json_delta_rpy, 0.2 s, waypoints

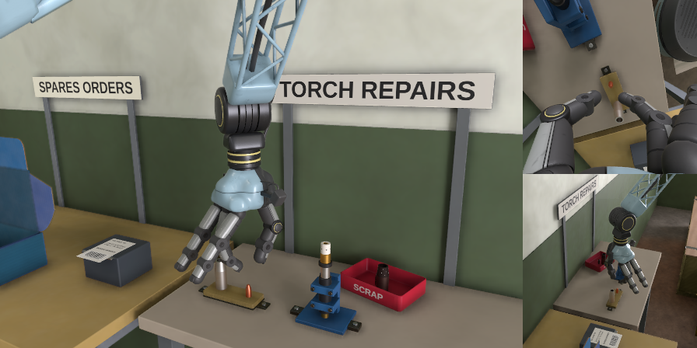R 631 328 95, 0 0 -100, -100 -1 0, 28, tips 0 -27 176, 30 125 157, 0 25 178, -30 123 159. Camera 204 -315 456, 57 79 -25, 81 -59 -3

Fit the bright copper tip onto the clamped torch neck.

{"arm": {"position": {"x": -1.9, "y": 1.3, "z": -4.0}, "rotation": {"roll": -0.1, "pitch": 0.1, "yaw": 2.0}, "thumb": {"thumb_x": 0.0, "thumb_y": -0.1, "thumb_z": 0.0}, "index": {"index_x": 0.0, "index_y": -0.4, "index_z": 0.7}, "middle": {"middle_x": 0.0, "middle_y": -0.2, "middle_z": -0.2}, "ring": {"ring_x": 0.0, "ring_y": 2.5, "ring_z": -2.4}}}
